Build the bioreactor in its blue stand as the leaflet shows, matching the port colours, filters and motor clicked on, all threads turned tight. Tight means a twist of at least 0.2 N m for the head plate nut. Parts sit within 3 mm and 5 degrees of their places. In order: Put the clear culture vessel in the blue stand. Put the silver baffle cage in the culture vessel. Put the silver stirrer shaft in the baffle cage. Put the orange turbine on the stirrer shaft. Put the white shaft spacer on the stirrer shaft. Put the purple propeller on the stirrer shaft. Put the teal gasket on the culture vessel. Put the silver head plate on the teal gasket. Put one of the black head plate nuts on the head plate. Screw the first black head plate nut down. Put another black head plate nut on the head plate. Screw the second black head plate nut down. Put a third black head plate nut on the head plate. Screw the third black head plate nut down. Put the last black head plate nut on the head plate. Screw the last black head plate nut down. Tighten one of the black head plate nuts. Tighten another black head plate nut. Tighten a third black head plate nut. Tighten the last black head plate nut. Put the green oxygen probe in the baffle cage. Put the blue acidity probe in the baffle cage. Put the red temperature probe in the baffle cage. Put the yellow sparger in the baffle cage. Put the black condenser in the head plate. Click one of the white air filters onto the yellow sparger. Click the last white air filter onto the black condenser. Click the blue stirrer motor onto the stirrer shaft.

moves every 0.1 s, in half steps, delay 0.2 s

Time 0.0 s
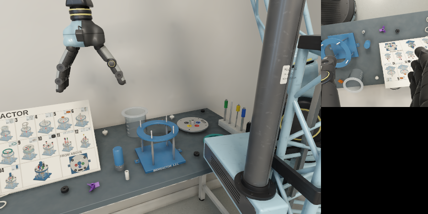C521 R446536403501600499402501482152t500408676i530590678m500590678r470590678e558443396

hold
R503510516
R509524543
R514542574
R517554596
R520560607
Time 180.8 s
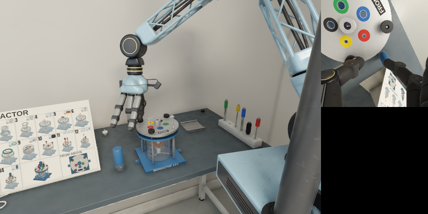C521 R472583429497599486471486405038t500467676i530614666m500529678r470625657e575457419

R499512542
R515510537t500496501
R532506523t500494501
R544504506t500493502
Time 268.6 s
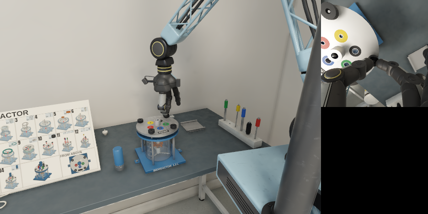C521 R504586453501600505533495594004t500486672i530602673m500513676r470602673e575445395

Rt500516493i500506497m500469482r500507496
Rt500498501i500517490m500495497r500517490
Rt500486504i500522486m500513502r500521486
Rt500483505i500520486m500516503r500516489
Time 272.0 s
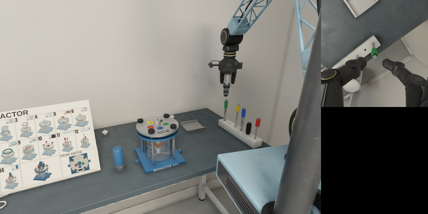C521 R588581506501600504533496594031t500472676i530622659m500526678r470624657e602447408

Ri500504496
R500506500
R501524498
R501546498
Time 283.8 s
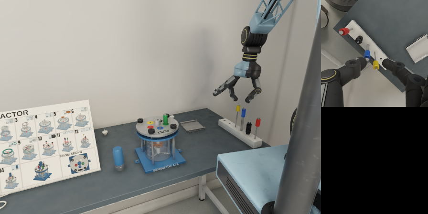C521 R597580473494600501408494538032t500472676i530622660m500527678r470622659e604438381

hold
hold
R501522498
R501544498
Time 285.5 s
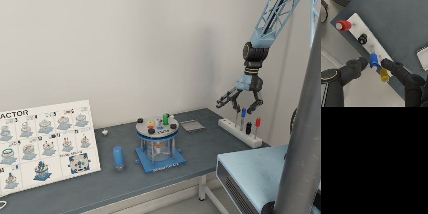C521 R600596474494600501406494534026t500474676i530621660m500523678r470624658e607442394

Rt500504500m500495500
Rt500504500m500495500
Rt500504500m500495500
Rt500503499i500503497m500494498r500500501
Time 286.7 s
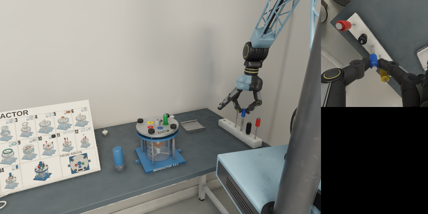C521 R600596474494600501406494534011t500481675i530611668m500515677r470608670e607442394

R500484500
R500458500i500498501
R489432494500498500500i500497501r500504497
R471414486500496500500i500496502
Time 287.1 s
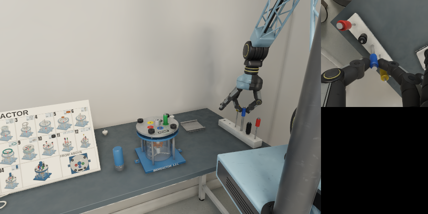C521 R600594475494600501406494534011t500481675i530605672m500515677r470604673e607442394

R445416476500494500500
R419428463498490499500i500495503
R401442455498488499500
R395450453498488499500
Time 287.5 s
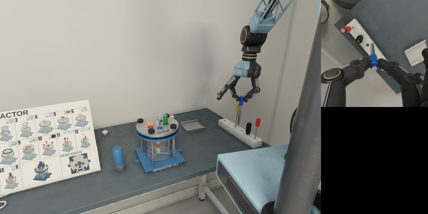C521 R593577471494600502405494530011t500481675i530602673m500515677r470602674e604438380

R393452452499488502500
R393454453499488502500
R393454452499486502500
R393452453499486502500
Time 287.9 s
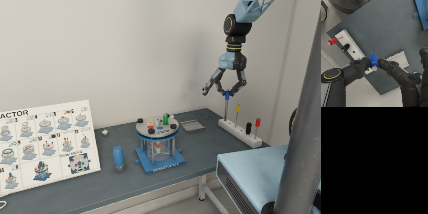C521 R571567461495600501403495522011t500481675i530599675m500515677r470602674e600436367

R393452453497488501500
R393454453497488501500
R393454454497486501500
R393454454499486502500
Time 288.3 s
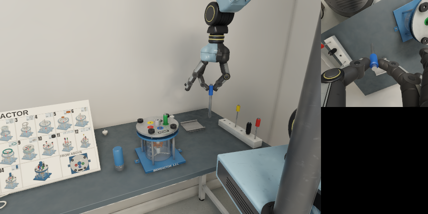C521 R550557451495600500401495513011t500481675i530598675m500515677r470602674e598436358

R393454453499488502500
R393454453499488502500
R393454453499488502500
R392458452499486502500
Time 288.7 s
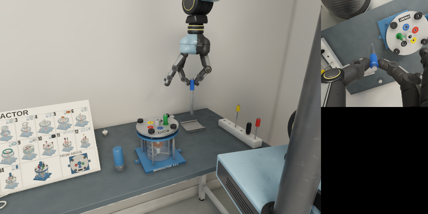C521 R528548442495600500400495504011t500481675i530598675m500515677r470602674e597436356

R392474452497486501500
R393496454497486503500
R415522464499490502500
R452546478499494502500
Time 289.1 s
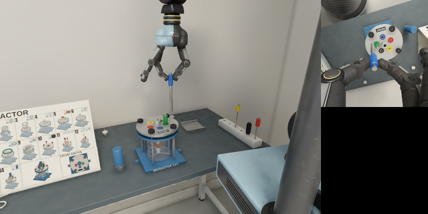C521 R506541432495600499400495494011t500481675i530598675m500515677r470602674e595436360

R485546493
R500528500
R502506501
hold
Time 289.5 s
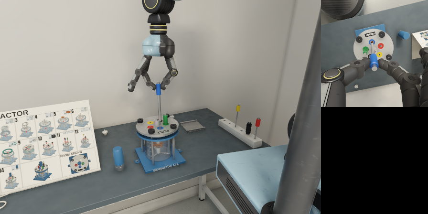C521 R497549428495600498401495490011t500481675i530598675m500515677r470602674e590437369

hold
hold
R502518501
R502534501
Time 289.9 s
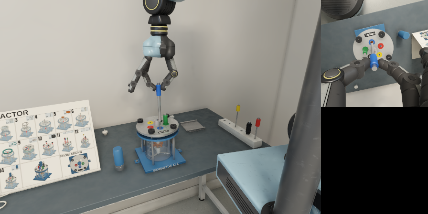C521 R497549428495600498401494490011t500481675i530598675m500515677r470602674e591437369

R500538500
R501528498
R501520498502500501500
R502516501
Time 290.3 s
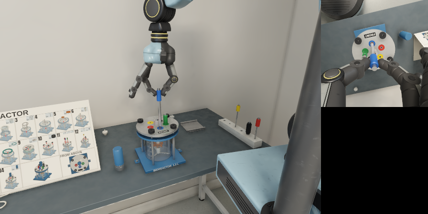C521 R497555428495600498401495490011t500481675i530598675m500515677r470602674e590437372

R500510500
hold
hold
hold
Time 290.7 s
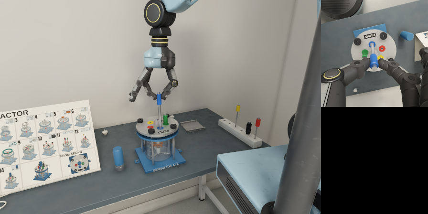C521 R497558428494600499401494490011t500481675i530598675m500515677r470602674e589437373

R502524501e499504521
R502552501e493506535
R501572503
R498574499
R501574498
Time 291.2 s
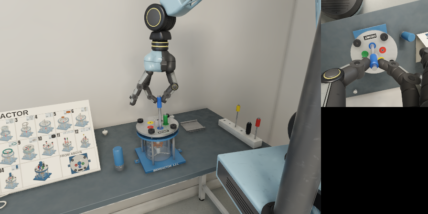C521 R498563428495600499401495491011t500481675i530598675m500515677r470602674e589438376

R500570500
R502556501
R500538500
R500518500
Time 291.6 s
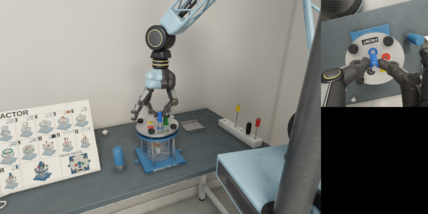C521 R497578428495600499401495490011t500481675i530598675m500515677r470602674e584440386

R500506500
hold
hold
Rt500511496m500483493r500503498
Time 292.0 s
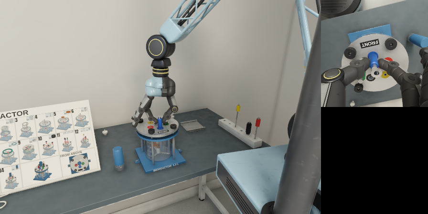C521 R497583428495600499401495490011t500481675i530598675m500515677r470602674e583442389

Rt500499500m500499500r500501500
Rm500501500
hold
Rt500500499m500500499
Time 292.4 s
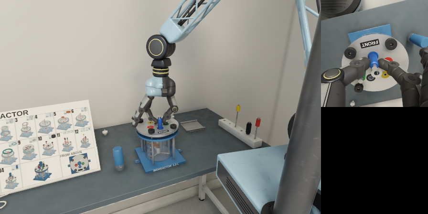C521 R497583428494600499401494490012t500480675i530598675m500516678r470601675e583442389

Rt500499500i500502499m500500499
Rt500495500i500505497m500504500r500504498
Rt500495500m500505500
Rt500496500i500505497r500504497
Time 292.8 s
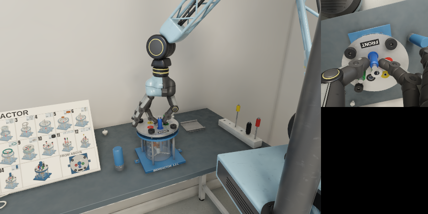C521 R497583428494600499401494490016t500478675i530599675m500518678r470602674e583442389

Rt500499500i500512492m500503500r500508494
Ri500515490r500515489
Rt500501501i500515489r500515489
Rt500500501i500512491r500511492
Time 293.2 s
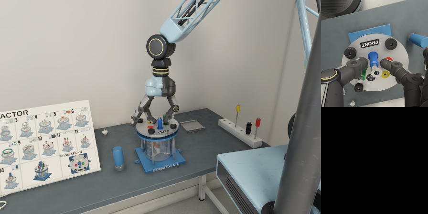C521 R497583428494600499401494490025t500474675i530605671m500522678r470604673e583442389

Ri500508493r500513489
hold
R500484500t500497500i500502498m500504500
R500454500r500505496
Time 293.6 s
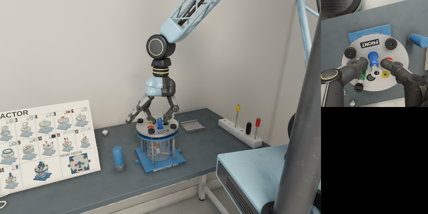C521 R497583428494600499401494490026t500474676i530622659m500523678r470615665e583442389

R522434503i500501499m500503500r500505496
R560438511r500505496
R594460522r500502498
R617486528
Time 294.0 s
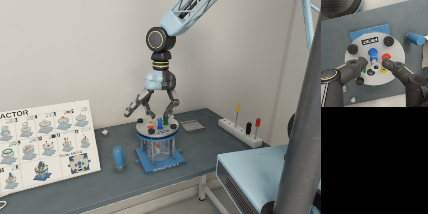C521 R499576428494600499401494490031t500472676i530624657m500526678r470622659e586440383

R627504529
R631512530
R631514530
R631516530
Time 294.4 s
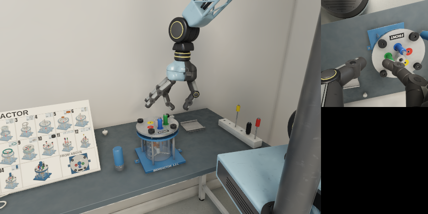C521 R520571433494600499401494490032t500471676i530624657m500526678r470624657e594436368

R633516531
R633516531
R633516531
R631518530
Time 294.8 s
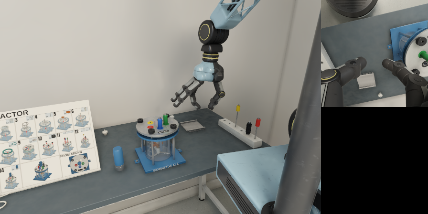C521 R547574439493600499401493490032t500471676i530624657m500526678r470624657e597435359

R631516530
R631516530
R631516530
R631518530
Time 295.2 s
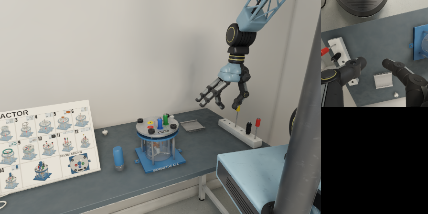C521 R574577445493600499401492490032t500471676i530624657m500526678r470624657e599435358

R621516529499502496500
R600512522
R566508515
R531504508
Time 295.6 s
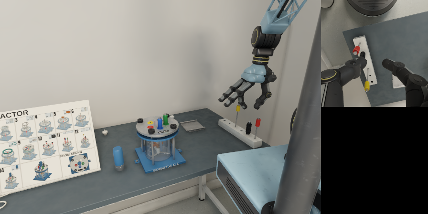C521 R600581451492600499401492491032t500471676i530624657m500526678r470624657e602436364

hold
hold
hold
hold
